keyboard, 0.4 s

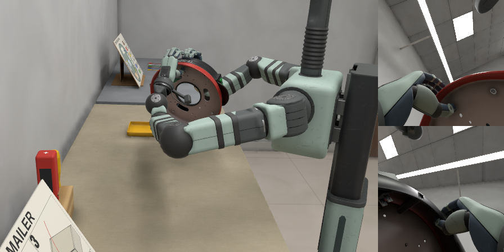R 13 261 1423, -42 -10 -90, 5 -99 9, 0, tips 12 40 102, 16 50 103, 4 51 104, -10 50 101. L -13 257 1388, 41 -5 91, 13 99 0, 41, tips 13 -13 105, 18 -66 105, 4 -66 105, -10 -67 102. Base. Camera 611, 2 33 94, 100 -5 0

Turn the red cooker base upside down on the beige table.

R> thumb 1 1 -1 index 0 -1 0 ring 0 -1 -1 L> x12 thumb 0 -3 0 index 0 6 0 middle 0 6 0 ring 0 6 0
